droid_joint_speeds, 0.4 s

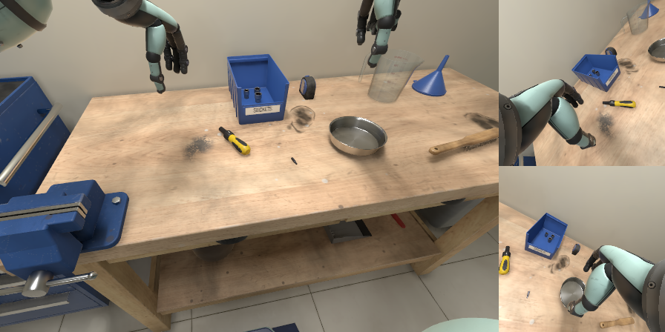R joints 108 60 -73 113 -104 102 -118, 512 -295 1158, 0 -1 -100, 97 -25 0, 44, tips 15 4 123, 16 82 115, 6 43 74, -10 40 66. L joints 101 29 -77 96 76 -80 43, 589 49 1106, 0 1 -100, -91 41 0, 70, tips 15 -4 124, 21 -89 126, 4 -89 125, -12 -90 122. Torso joints 349. Camera 129 -15 1296, 70 -14 -70, -19 -98 0

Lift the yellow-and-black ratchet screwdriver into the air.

[-0.10, -0.01, -0.12, 0.17, -0.19, 0.19, 0.61, 0.78, 0.004, 0.035, -0.033, 0.005, -0.033, -0.005, 0.000, 0.000, 0.000, 0.000, 0.000, 0.000, -0.30, -0.30, -0.03, -0.35, 0.21, 0.47, -1.00, 0.37, 0.000, -0.005, 0.000, 0.000, 0.002, 0.000, 0.000, 0.003, 0.000, 0.000, 0.005, 0.000, 0.003]
